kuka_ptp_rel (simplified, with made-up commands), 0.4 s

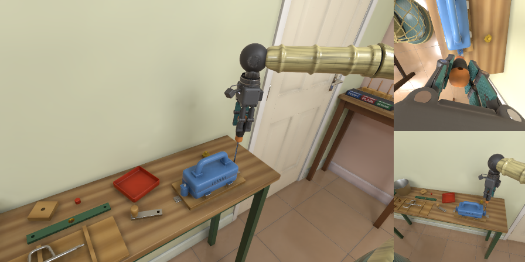R joints 138 62 47 112 -70 -85 -20, 646 -386 1105, -2 0 -100, 87 -49 -2, 32. Torso joints 645. Base. Camera 191 196 1514, 65 -54 -53, -60 -80 7

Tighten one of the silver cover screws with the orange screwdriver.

PTP_REL {A1 -2.63, A2 1.25, A3 3.77, A4 0.25, A5 -1.76, A6 -1.69, A7 -43.75}
GRIP(23.1)
